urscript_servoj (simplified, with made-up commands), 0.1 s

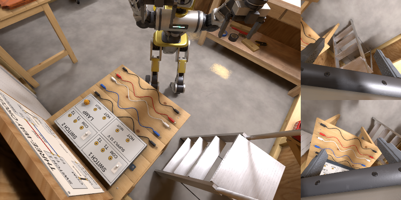R joints 160 15 -130 60 -27 115 -145, 375 -147 351, 0 0 -100, 0 100 0, 110. L joints 154 11 -140 48 -27 115 -158, 430 177 340, 0 0 -100, 0 100 0, 110. Torso joints 237. Base. Camera 991 -173 737, -50 2 -86, -3 100 4
right: servoj([2.7918, 0.2587, -2.2640, 1.0452, -0.4796, 2.0085, -2.5346])
right: rq_move(0)
left: servoj([2.6884, 0.1854, -2.4436, 0.8303, -0.4693, 2.0091, -2.7531])
left: rq_move(0)
set_torso([0.237])
set_base([0.000, 0.000, 0.0000])

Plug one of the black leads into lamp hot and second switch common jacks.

right: servoj([2.7892, 0.2573, -2.2643, 1.0422, -0.4794, 2.0098, -2.5354])
left: servoj([2.6858, 0.1848, -2.4439, 0.8273, -0.4694, 2.0106, -2.7544])
set_base([0.055, 0.000, -0.0001])
